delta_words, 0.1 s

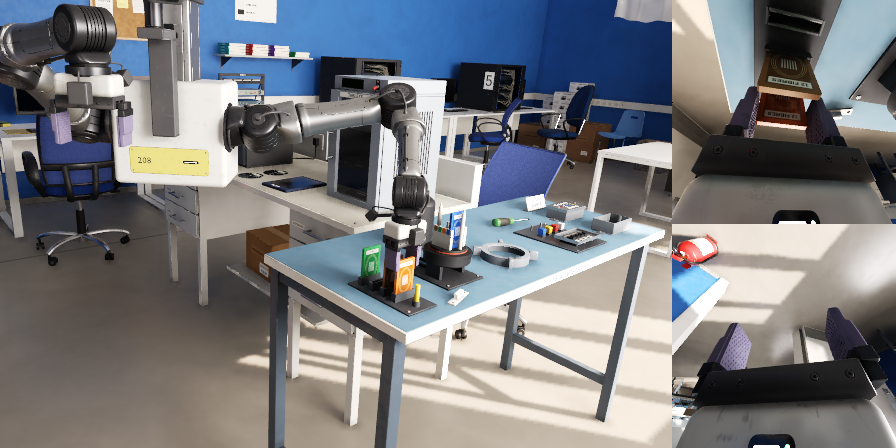R -404 157 932, 0 100 0, 100 0 -2, 94. L 183 475 1236, 0 100 0, 77 0 63, 57. Base. Camera 575, 1 30 95, 100 -5 0

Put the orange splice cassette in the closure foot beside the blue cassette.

R right 0 L right 2 up 33 away 1 tipaway 0 close 9 B500500500
